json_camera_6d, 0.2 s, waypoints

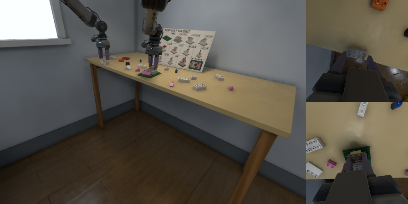R 1 -234 969, -5 89 45, 85 28 -46, 30. L -367 -335 1125, -5 89 46, 82 30 -49, 62. Base. Camera 1026, 5 -89 -46
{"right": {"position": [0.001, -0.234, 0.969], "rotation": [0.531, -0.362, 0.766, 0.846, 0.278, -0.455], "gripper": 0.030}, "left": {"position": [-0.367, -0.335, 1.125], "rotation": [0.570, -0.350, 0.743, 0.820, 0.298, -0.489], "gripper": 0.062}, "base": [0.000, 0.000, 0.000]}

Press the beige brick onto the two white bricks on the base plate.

{"right": {"position": [0.001, -0.227, 0.972], "rotation": [0.531, -0.362, 0.766, 0.846, 0.277, -0.455], "gripper": 0.000}, "left": {"position": [-0.367, -0.336, 1.125], "rotation": [0.570, -0.350, 0.743, 0.820, 0.298, -0.488], "gripper": 0.062}, "base": [0.000, 0.000, 0.000]}
